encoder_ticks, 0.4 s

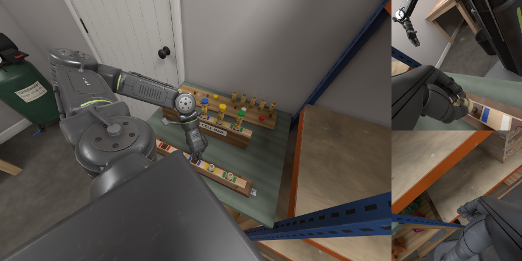R joints 111 127 -132 125 -76 57 -140, 263 -329 105, -14 87 -48, 76 -21 -62, 81, tips 13 -10 103, 18 89 104, 3 90 105, -11 90 102, -24 88 86. L joints 80 98 -109 132 110 -56 -82, 251 281 88, 0 0 -100, 18 98 0, 12, tips 13 -26 105, 20 -49 106, 5 -53 106, -9 -36 47, -18 -35 43. Torso joints 791. Base. Head 53 53. Camera 95 60 593, 36 49 -80, 80 -60 0
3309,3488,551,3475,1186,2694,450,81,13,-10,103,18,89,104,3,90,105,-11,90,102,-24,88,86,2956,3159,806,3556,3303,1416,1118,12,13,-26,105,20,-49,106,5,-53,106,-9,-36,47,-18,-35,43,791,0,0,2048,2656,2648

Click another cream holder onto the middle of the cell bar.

3309,3487,551,3474,1186,2694,450,81,13,-10,103,18,89,104,3,90,105,-11,90,102,-24,88,86,2942,3137,794,3540,3293,1436,1118,0,15,-38,102,19,-42,104,5,-46,103,-9,-37,47,-18,-35,43,791,0,0,2048,2656,2648
